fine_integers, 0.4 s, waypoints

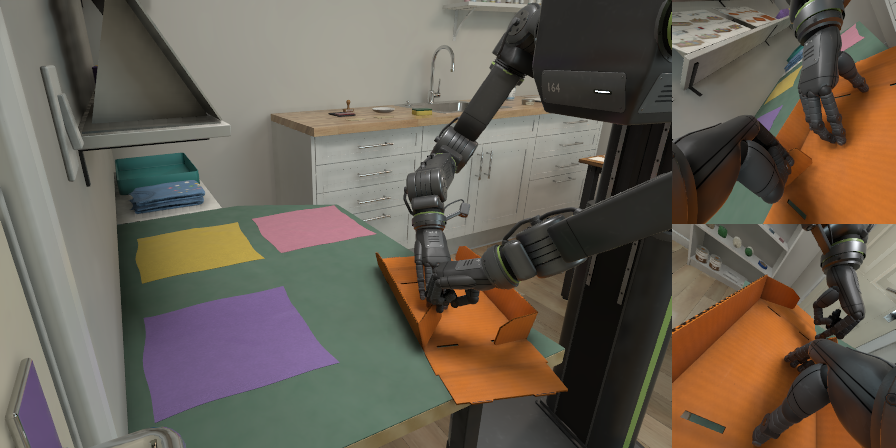R 401 35 15, 0 -1 -100, 27 96 -1, 81, tips 13 -10 103, 18 89 104, 3 90 105, -10 90 102, -24 88 86. L 450 141 48, 19 -18 -97, -71 65 -26, 0, tips 18 -37 67, 14 -41 105, 5 -36 62, -8 -33 56, -19 -33 51. Base. Camera 768 672 435, -24 -90 -37, -97 26 -1
40093,3503,1508,-4326,-31094,202,8060,1267,-1018,10335,1761,8931,10415,340,9008,10508,-1048,8979,10210,-2367,8781,8578,45009,14071,4822,-12167,27560,-3651,0,1782,-3719,6736,1436,-4079,10451,493,-3624,6245,-830,-3334,5551,-1859,-3256,5062,0,0,0

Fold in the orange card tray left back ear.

39907,3294,631,-4222,-30968,789,7225,1241,-974,10360,1733,8941,10414,535,8145,10793,-1047,8998,10190,-2328,8742,8602,44333,16005,4929,-12222,27537,-3657,0,1779,-3729,6742,1384,-4309,10541,492,-3625,6238,-828,-3334,5542,-1909,-3271,5080,-7,7,0
